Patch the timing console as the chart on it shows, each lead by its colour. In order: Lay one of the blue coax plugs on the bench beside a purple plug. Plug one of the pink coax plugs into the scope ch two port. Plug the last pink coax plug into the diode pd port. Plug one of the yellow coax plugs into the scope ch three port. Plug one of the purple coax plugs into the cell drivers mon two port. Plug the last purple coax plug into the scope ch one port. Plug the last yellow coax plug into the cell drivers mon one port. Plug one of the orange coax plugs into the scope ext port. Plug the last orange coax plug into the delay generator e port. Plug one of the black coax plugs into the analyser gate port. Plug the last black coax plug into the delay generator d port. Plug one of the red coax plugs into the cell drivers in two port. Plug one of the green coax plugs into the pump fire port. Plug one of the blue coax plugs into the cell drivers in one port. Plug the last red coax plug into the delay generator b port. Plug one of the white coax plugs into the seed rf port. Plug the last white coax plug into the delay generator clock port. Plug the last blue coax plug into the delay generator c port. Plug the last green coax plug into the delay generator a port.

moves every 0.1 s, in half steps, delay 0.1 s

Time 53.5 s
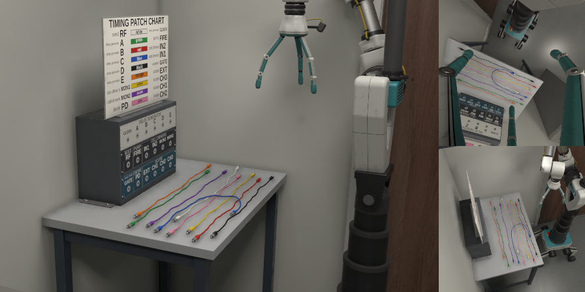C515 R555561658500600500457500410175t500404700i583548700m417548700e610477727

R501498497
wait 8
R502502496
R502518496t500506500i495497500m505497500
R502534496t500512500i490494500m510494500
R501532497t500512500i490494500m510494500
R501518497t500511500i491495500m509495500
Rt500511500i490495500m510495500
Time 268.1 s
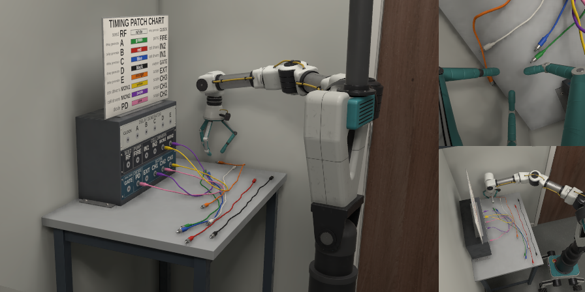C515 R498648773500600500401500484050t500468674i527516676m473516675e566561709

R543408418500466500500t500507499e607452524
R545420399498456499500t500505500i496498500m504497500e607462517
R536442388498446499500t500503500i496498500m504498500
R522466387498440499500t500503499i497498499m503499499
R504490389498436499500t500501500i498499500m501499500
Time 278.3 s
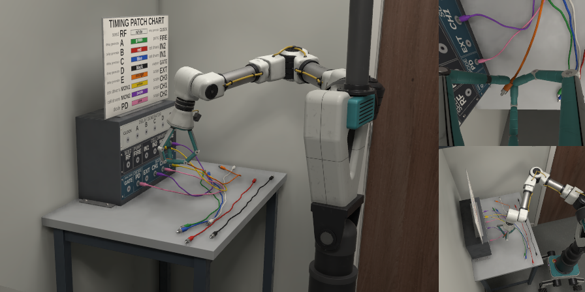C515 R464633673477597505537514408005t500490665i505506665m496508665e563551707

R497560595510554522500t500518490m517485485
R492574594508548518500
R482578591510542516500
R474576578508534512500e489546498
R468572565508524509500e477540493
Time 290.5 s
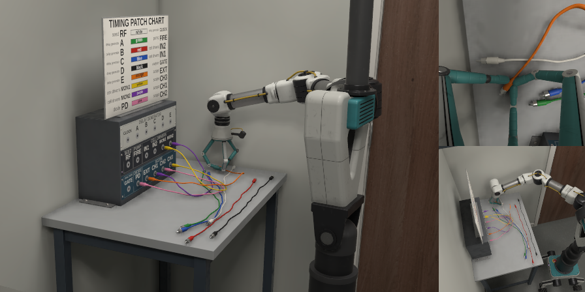C515 R506668767500600500427500431006t500488666i505506665m494507665e578571713

R498444493504494501500i491492494m509491493e510474504
R493424486507490501500i491492493
R483402477509484502500
R472386468513476503500
R462374459517470504500
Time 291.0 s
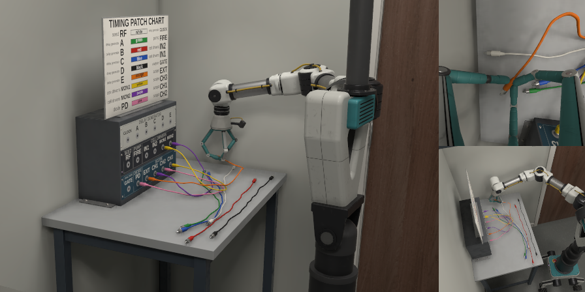C515 R504654765499600504432502427006t500489666i504506665m495508666e582565713

R454370449519464506500e523454501
R452374440522460508500e528454501
R451382431522454511500e528462501
R451394425525450514500e534468500
R448404423524448515500
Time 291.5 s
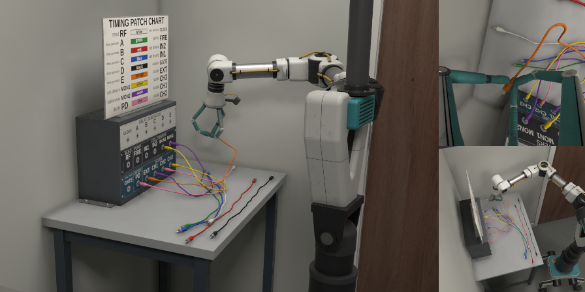C515 R494629755490598518455512412006t500489666i504506665m495508666e588555714

R437416429522450517500
R429430441518454516500
R425456461515462513500
R428482479509472511500
R439514494505484507500
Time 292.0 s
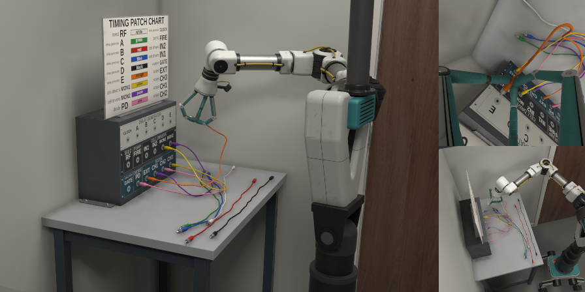C515 R479614744473593526484522404006t500489666i504506665m495508666e590551714

R449534503502492504500
R459542507
R467536508
R480524504502500501500
hold
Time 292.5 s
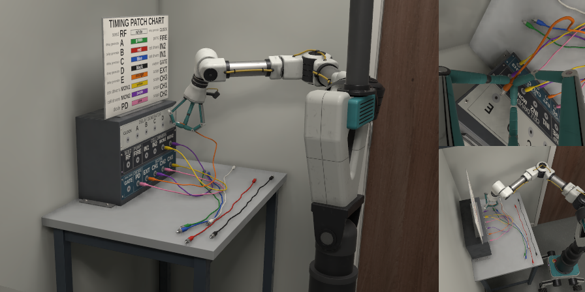C515 R468621745469592525489523403006t500489666i504506665m495508666e582554713

hold
hold
R496496499
R492496501t500511495i493492494m507491494
R487494499t500510496i493493495m507492495
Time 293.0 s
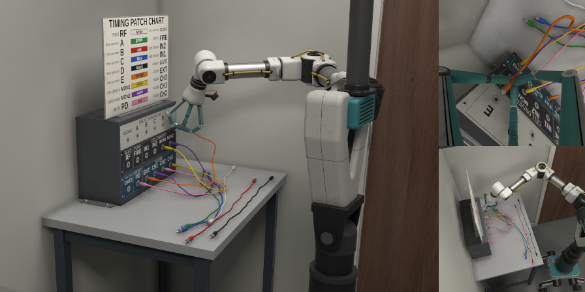C515 R467622746469592526488523403006t500489666i504506665m495508666e581555713

R487494499i494493495m506492495
R487494499t500509496i494493496e484494497
R490492499
R492490501
R496490499m505492496
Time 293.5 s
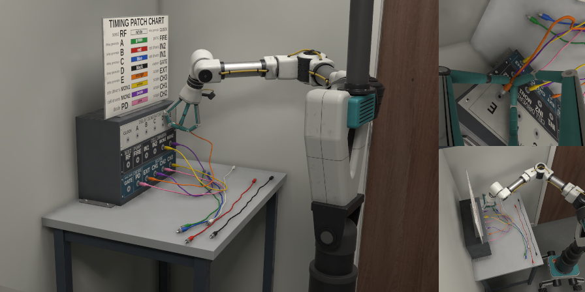C515 R465621746469592526488523403006t500489666i504506666m495508666e578554712

R497488500502500501500t500509496i495493496
R498484499502500504500
R500480497
R500478494503500505500
R497478492502498504500
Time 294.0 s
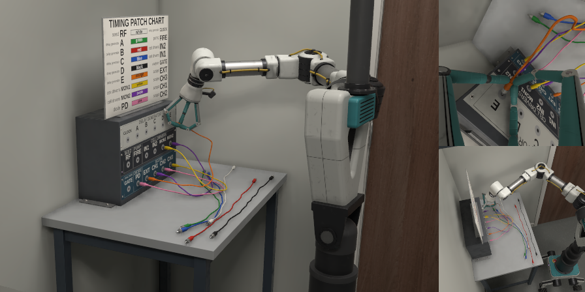C515 R465619747467591526488524404006t500489666i505506666m495508667e579553712

R496480489503494503500
R495484488504490501500
R493488486507488501500
R492492488509490505500
R492494491508492509500
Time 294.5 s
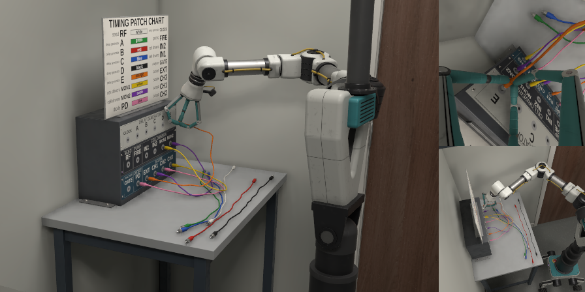C515 R464617745465589527493527404006t500489667i505506666m496508667e581553713

R494494492
R494494492503496505500
hold
hold
hold
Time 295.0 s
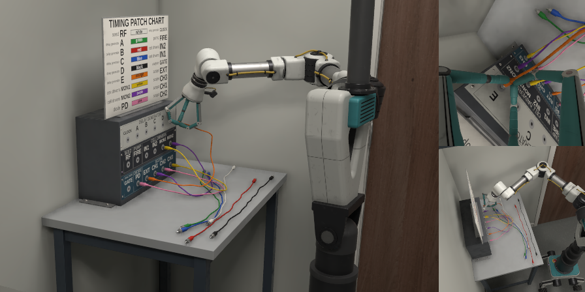C515 R464617745460587529494529405006t500489666i505506666m495507667e584554713

hold
R492494493t500515492i487489491m511489490
R488494492t500522486i479485483m519484483
R485492493t500524484i477484481m521483480
R482492493
R480492493i477483481
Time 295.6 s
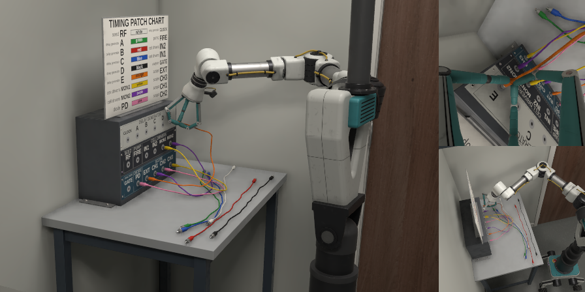C515 R463617745460587529494529405006t500489666i505507666m496508666e583554713

R477492493
R477492493
R476492495
R476492495
hold
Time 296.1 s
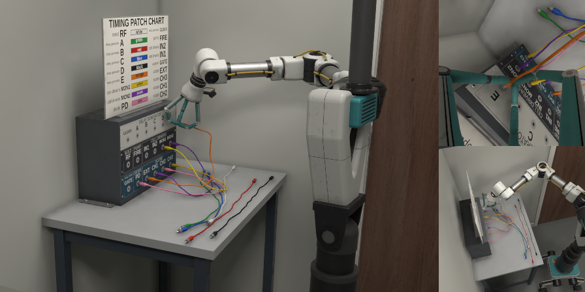C515 R463617746460587529493529405006t500490665i506507666m497508666e582554713

hold
R474490490t500524483i474481478m522480478
R476492487t500526482i472480476m523479476
R476490485t500526482i471480475m524479475
R473490485
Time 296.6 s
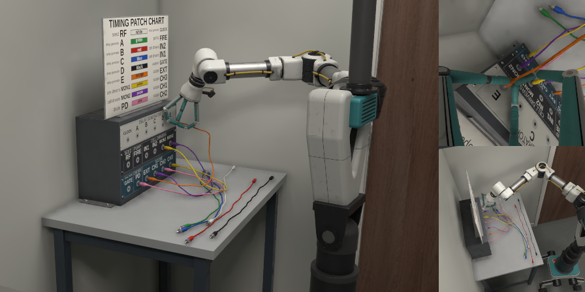C515 R462617746460587529493529405006t500490664i506507666m498509666e581554713

hold
hold
R478490486i472480476m524481476
R482490484t500519488i479484483m517485483
R485492484t500504498i496494495m501494495
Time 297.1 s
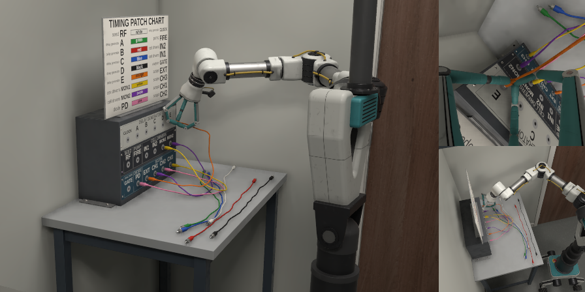C515 R462617746460587529493529405006t500490664i506507666m498509666e580554713

R490492484t500493503i508501501m489502501
R495490482500498500500t500492503i510502501m487503501
R504488483498502499500t500493503i511503504m487502503
R516482485496506499500i504502502m487502504
R523472483493512499500m488500503
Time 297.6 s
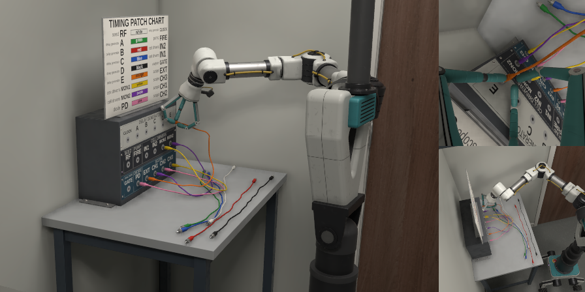C515 R461616743459587529494529404020t500481668i516509667m492510665e581554713

R534456479487518497500t500501499i499500499m490499502e514476499
R543446472480522493500t500502499
R548446454474516488500m502500500
R548456436473508485500m505500499
R543486408479492484500
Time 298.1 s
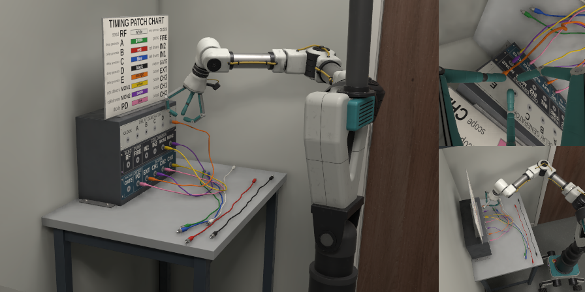C515 R468608738465590524484519403026t500482667i516509667m480509668e585550713

R539514385486476485500
R535536369492464488500e520508504
R534546360495458488500e516508503
R533550356495456488500e506510502
R531552355496456486500e499508502
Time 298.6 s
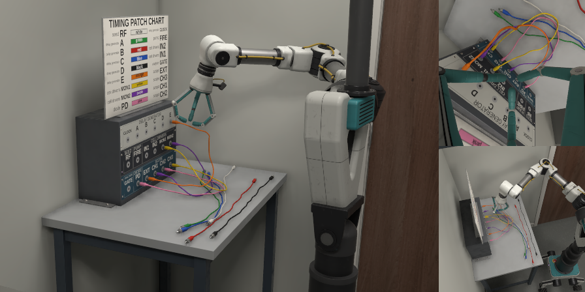C515 R476611715471595510500511401024t500482667i516509667m484509667e588549713

R530552356498456487500
R530552356499454489500
R533552356499454489500
R531552355499454489500
R531552355501454487500
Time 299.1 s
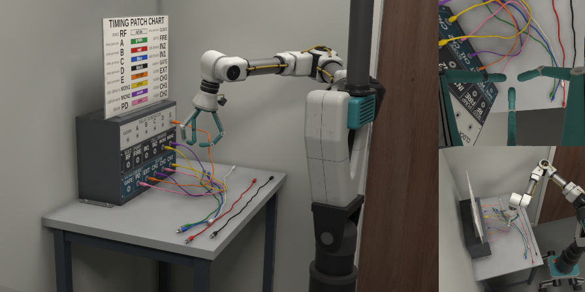C515 R483622684478598501533508406024t500482667i516509667m484509667e585551713

R532552353501454487500e443510490
R534552354502454489500e435508486
R534552354502456489500e425508482
R534552354502456489500e413510475
R533552356504456490500
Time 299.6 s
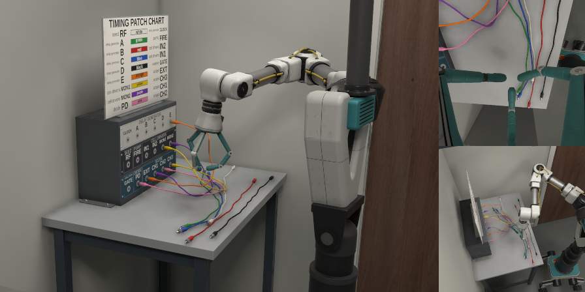C515 R490634654487599497563505422024t500482667i516509667m484509667e572553711

R531552360504456490500
R531546367505458491500
R527544378505460491500
R526542385504462493500
R524540391505466494500
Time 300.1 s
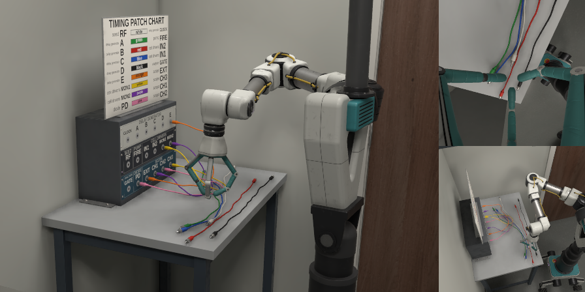C515 R497645626496600498584502445024t500482667i516509667m484509667e550556702

R523536398505468494500
R516524427504478495500
R510512461501488498500
hold
hold
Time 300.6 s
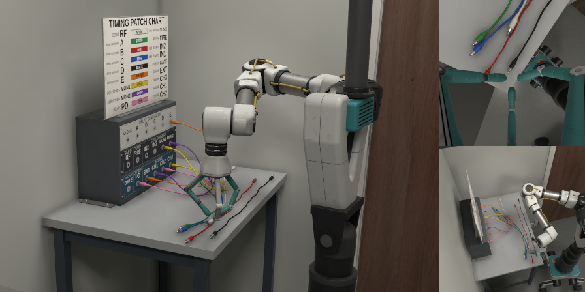C515 R501652608500600501593500463024t500482667i516509667m484509667e534560690

hold
hold
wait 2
R498500499
hold
hold
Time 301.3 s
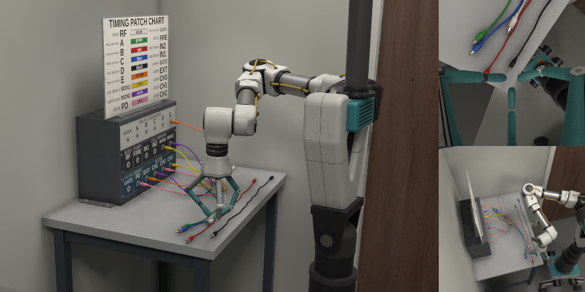C515 R501652608500600500593500464024t500482667i516509667m484509667e534560691

R500500497
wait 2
R503522508
R507544519500502500500
R510560528
R510560528500504500500
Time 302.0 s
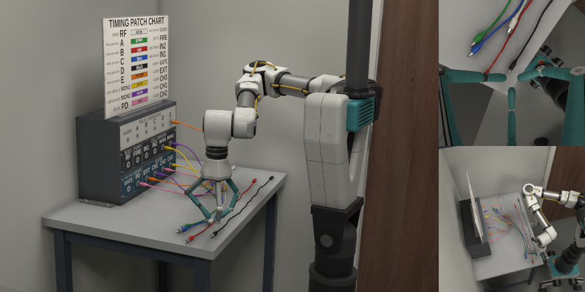C515 R502655609500600500593500463024t500482667i516509667m484509667e535562692

R508552518
R505544510
R502532501
R501522498
R500512497
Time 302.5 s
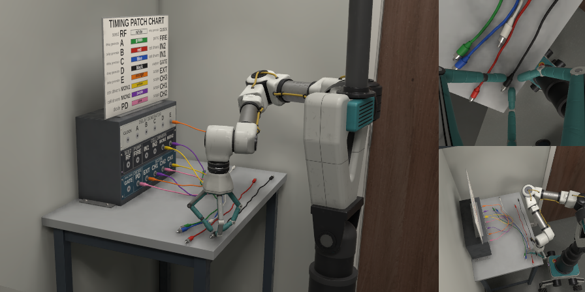C515 R503666613500600500592500462024t500482667i516509667m484509667e538570694

hold
hold
hold
Rt500503500i498499500m502499500
Rt500505500i496498500m504498500
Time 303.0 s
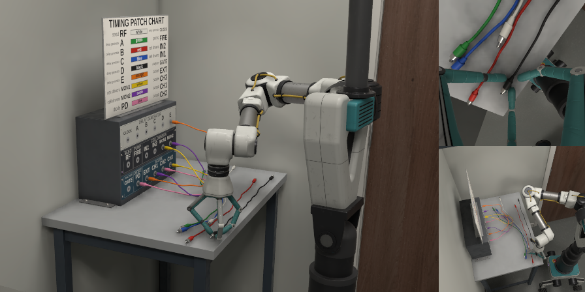C515 R503668613500600500592500462024t500482667i516509667m484509667e538571694

Rt500505500i496498500m504498500
Rt500505500i496498500m504498500
Rt500499500i496497500m499500500
Rt500501499i499499499m502499499
Rt500505497i496497497m505496497
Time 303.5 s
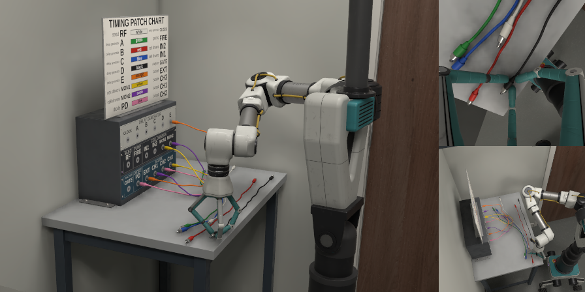C515 R503668613500600500592500462014t500486668i510506667m487508668e538571694

Rt500509496i493496496m509494495
Rt500509496i492495496m509494495
hold
Rt500509496
hold
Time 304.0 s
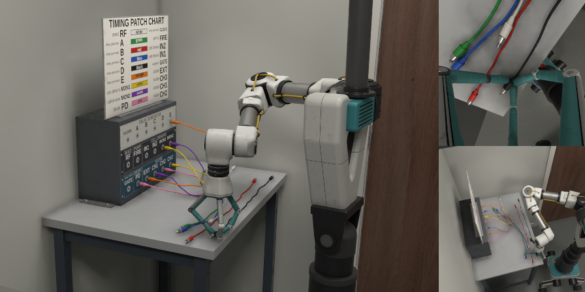C515 R503668613500600500592500462007t500488667i506506665m494507666e538571694

Rm505493496
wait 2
R500484497t500513492i490491493m511490492
R500468497500502500500t500520487i483487487m518486486
R492446501499506502500t500520486i483487486m518485485
R479432509497510503500t500520487i482486486
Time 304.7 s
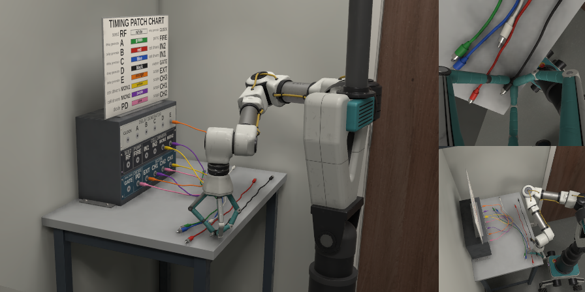C515 R503666613500600500592500462006t500490666i505506665m495508665e538570694

R455420522497514503500t500519489m517484486
R433414534499516504500
R413408549499518504500
R400406556498518506500e518442507
R397406564496524507500
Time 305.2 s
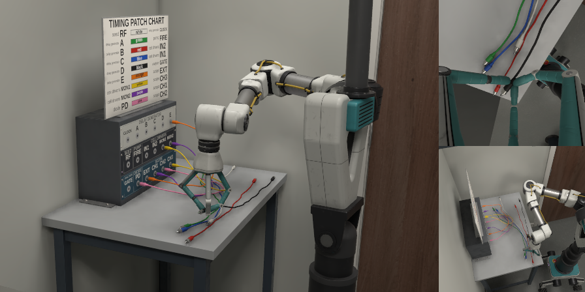C515 R493650619497600499588502453005t500490665i505506665m495508665e541560696

R396412568496530510500
R397428575497538513500
R397446582497544516500
R404470589498552517500t500518490i482486485m517483485e519494511
R411488593499558520500
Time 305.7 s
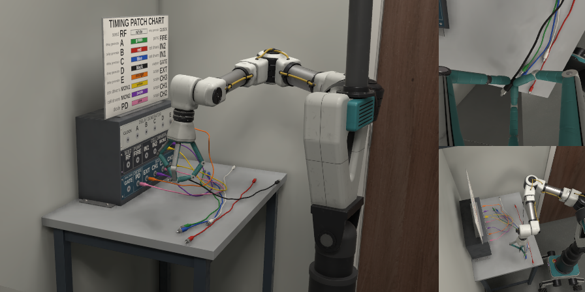C515 R470634634490599497575506434005t500490665i504506665m495508665e544552698

R431510591502562523500
R448526587503564524500
R465546583506564524500
R473560580506564524500m518484485
R476570580509562523500
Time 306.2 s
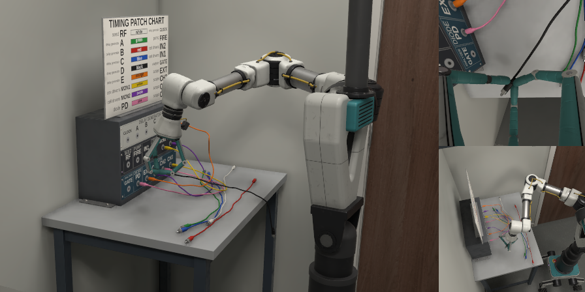C515 R455636654475597505538515409005t500490665i504506665m495508665e548555701

R471572579510560522500
R467572572511552518500
R462570559509540514500e479546487
R460568542506526508500
R459560528
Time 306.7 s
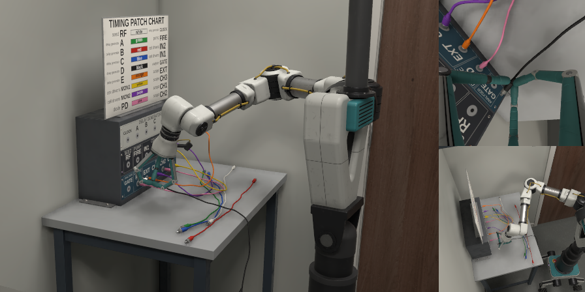C515 R448651671468592523496523403005t500490665i505506665m496508665e548567701

R463552518503506503500
R468542512
R479526506
Rt500518491i482485484
hold
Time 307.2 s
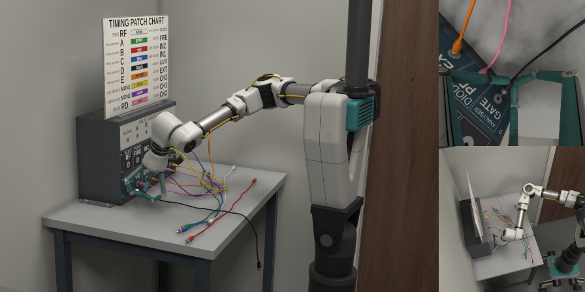C515 R440662677468591527490525404005t500490665i505506665m496508665e543573698

R501498498
hold
hold
hold
hold
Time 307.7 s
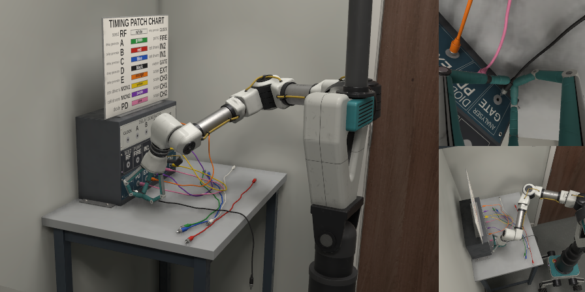C515 R440662677467591527490525404005t500490666i505506665m496508665e543573697

hold
hold
hold
hold
R496496499498500499500
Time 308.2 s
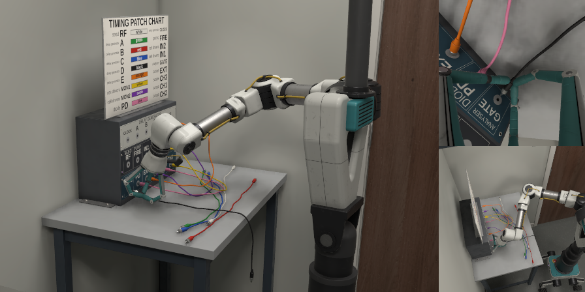C515 R440662677467591527490525404005t500490666i505506665m496508665e543573697

R491494498t500515493i485488487m514487489
R487494497498502499500t500513495i487489489m511488491
R487494497t500511496i489490491m509489493
R489494498t500510496i492492494m508490494
R489492498t500510496i493493495m507491495
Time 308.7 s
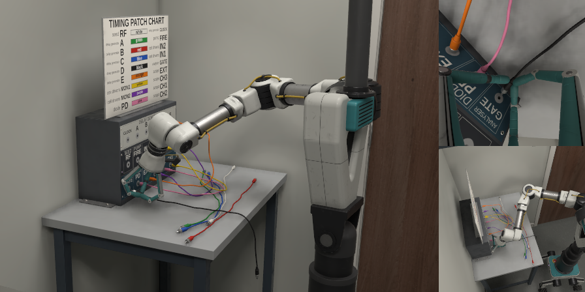C515 R438662677468591526489524403006t500489667i505506665m496508666e541573696

R490490499t500510496i494493495m506492495
R492488501499500502500t500509496i494494495m505492495
R494488500500500503500
R499486502502500504500m504492495
R498484499503500505500i494494496
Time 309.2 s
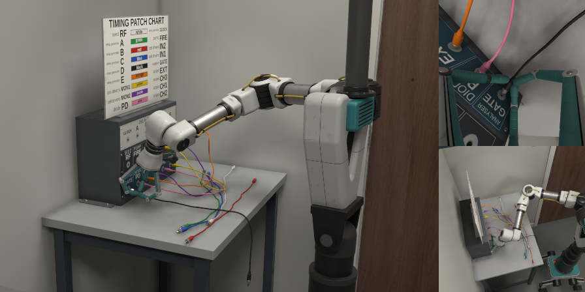C515 R437661677468591526489523403006t500488668i506506666m497508666e541573696

R497482497503498505500m503492496
R495484493
R494484492503494503500i494495496
R492488488506490502500
R492492488507488504500
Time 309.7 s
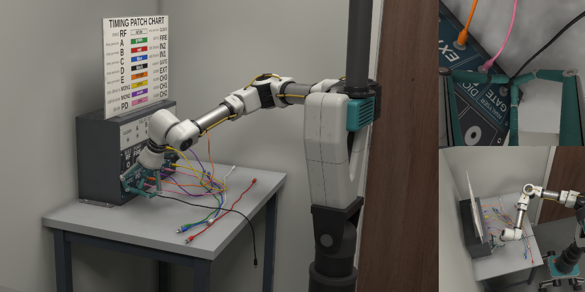C515 R437659677465590527489525404007t500488668i507506666m497508666e542572697

R492494491509488508500
R491496492508490512500t500511494i493494496m504492495
R492496493506494511500
hold
hold
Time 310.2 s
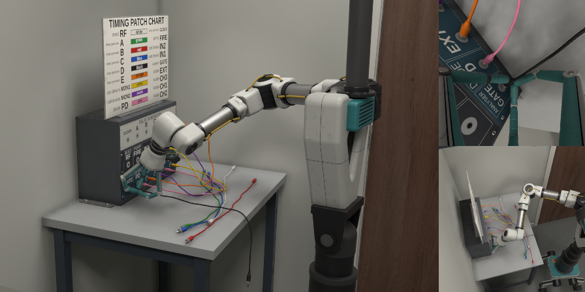C515 R435658676458586529495529405007t500488668i506507666m496508666e543573698

hold
hold
hold
hold
hold
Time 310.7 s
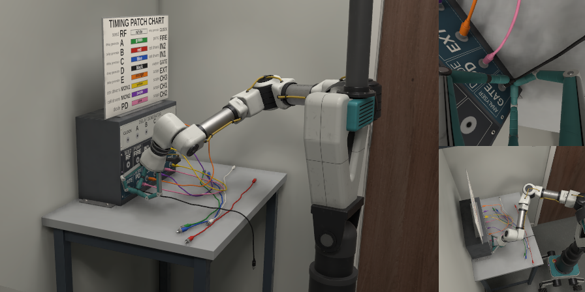C515 R435658676457585529494530405007t500489667i506507666m496508666e543573698

hold
hold
hold
R494496495t500513493i491491494m508490493
R492496493t500521486i482485486m517485485e493492496
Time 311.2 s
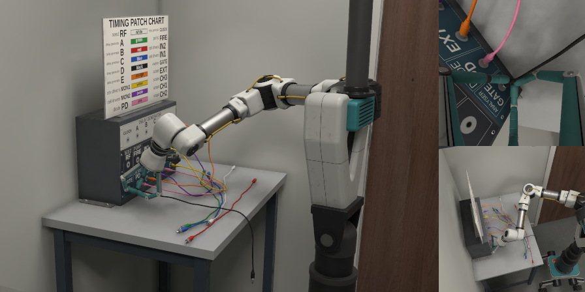C515 R435658676457585529495530405007t500489667i505507666m496508666e543573698

R490496494t500528478i473480476m525480475
R487496494m526480475
R486496495
R484496497
R483496496
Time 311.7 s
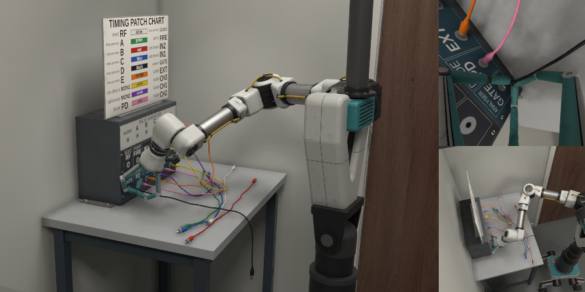C515 R435658676457585530494530405006t500491665i505508665m496508666e542572697

R483496496
R483496496t500526482
R480496496m525479476
R479496497
hold
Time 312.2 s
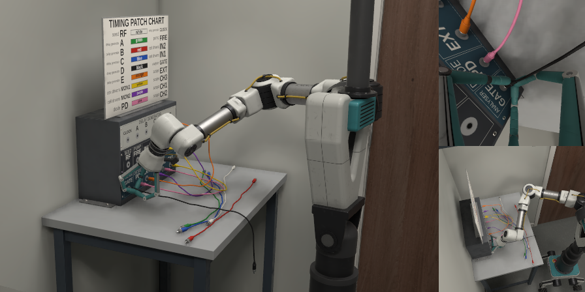C515 R434658676457585530494530405006t500491664i505508665m496509665e541573697

hold
hold
hold
hold
hold
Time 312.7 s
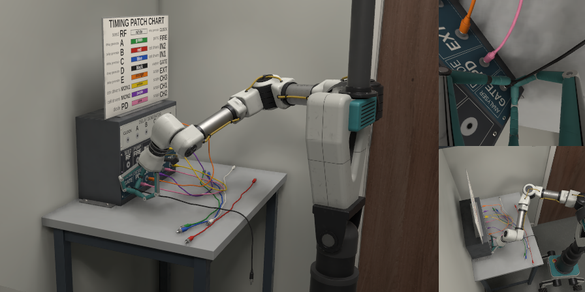C515 R434658676457585530494530405006t500491664i505508665m496509665e541573696

hold
hold
hold
hold
hold
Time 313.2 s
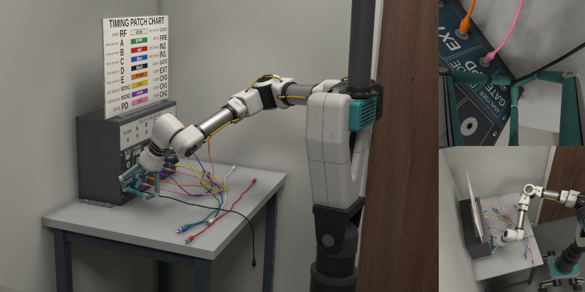C515 R434658676457585530494530405006t500491664i505508665m496509665e541573696

hold
hold
hold
hold
hold
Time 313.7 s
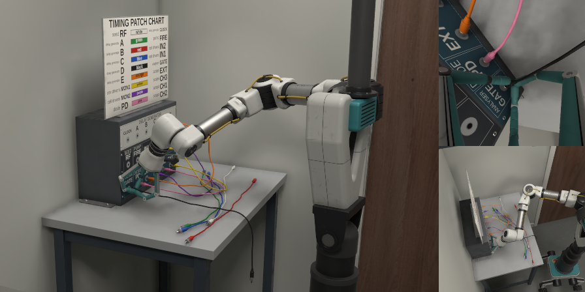C515 R434658676457585530494530405006t500491664i505508665m496509665e541573696

hold
hold
hold
hold
hold
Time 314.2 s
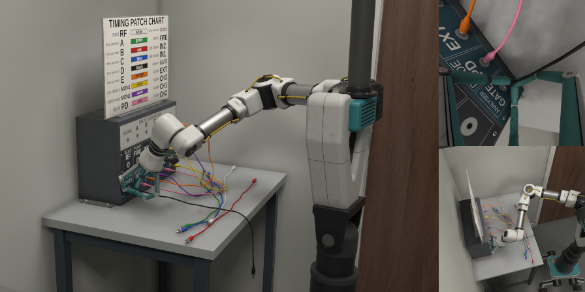C515 R434658676457585530494530405006t500491664i505508665m496509665e541573696

hold
hold
hold
R484494494t500523484i476482480m523482480
R487494494t500511493i489489491m511489491
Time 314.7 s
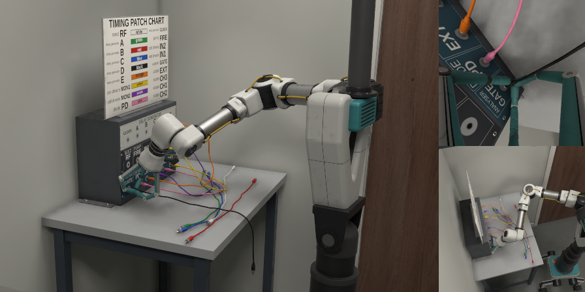C515 R434658676457585530494530405006t500491664i505508665m496509665e541573696

R491496492t500497501i504498500m495498500
R495494490t500491503i510501502m489502502
R502494489t500492504i510501503
R511490488497504497500t500494503i510502503m486502503
R520480486493510496500t500497501i503501501m487501504
